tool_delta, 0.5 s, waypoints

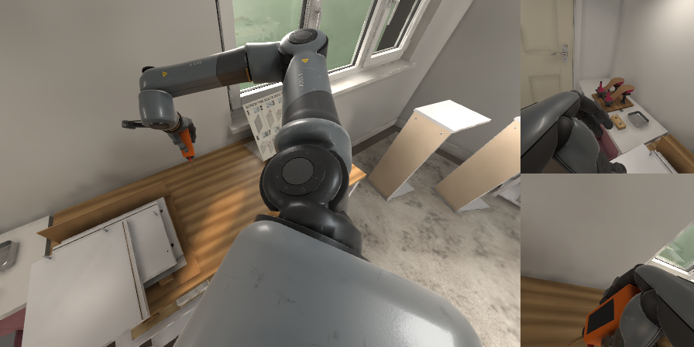R -272 423 500, -5 100 3, -4 -3 100, 34, tips 3 22 121, 26 69 124, 6 76 125, -14 68 121. L -498 348 -25, -26 71 66, 93 0 37, 49, tips 17 -14 124, 27 -80 125, 6 -80 125, -16 -81 121. Base. Head -64 49. Camera 1485, 0 76 65, 100 0 0

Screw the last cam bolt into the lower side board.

R397568496498499522485t508532490i499481494m500487496r500498500 L500500500500500500501t500500500i500500500m500500500r500500500 B500500500 E500500
